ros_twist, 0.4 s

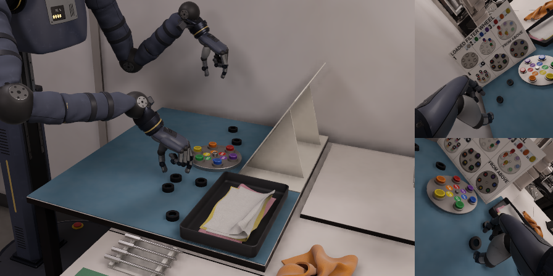R 522 -64 39, 0 0 -100, 93 36 0, 31, tips 15 15 125, 15 79 126, 6 43 74, -10 40 66, -21 39 59. L 475 326 209, 0 0 -100, -100 -1 0, 27, tips 15 -18 125, 15 -76 126, 6 -43 74, -10 -40 66, -22 -39 59. Base. Camera 1059 -1116 670, -35 84 -41, 92 40 2

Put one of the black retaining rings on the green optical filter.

right_twist: {linear: {x: 0.001, y: -0.002, z: -0.010}, angular: {x: 0.00, y: 0.00, z: 0.00}}
right_gripper: {position: 0.031}
right_thumb: {thumb_x: 0.000, thumb_y: 0.000, thumb_z: 0.000}
right_index: {index_x: 0.000, index_y: 0.000, index_z: 0.000}
right_middle: {middle_x: 0.000, middle_y: 0.000, middle_z: 0.000}
right_ring: {ring_x: 0.000, ring_y: 0.000, ring_z: 0.000}
right_little: {little_x: 0.000, little_y: 0.000, little_z: 0.000}
left_twist: {linear: {x: 0.000, y: 0.000, z: 0.000}, angular: {x: 0.00, y: 0.00, z: 0.00}}
left_gripper: {position: 0.027}
left_thumb: {thumb_x: 0.000, thumb_y: 0.000, thumb_z: 0.000}
left_index: {index_x: 0.000, index_y: 0.000, index_z: 0.000}
left_middle: {middle_x: 0.000, middle_y: 0.000, middle_z: 0.000}
left_ring: {ring_x: 0.000, ring_y: 0.000, ring_z: 0.000}
left_little: {little_x: 0.000, little_y: 0.000, little_z: 0.000}
cmd_vel: {linear: {x: 0.000, y: 0.000}, angular: {z: 0.000}}
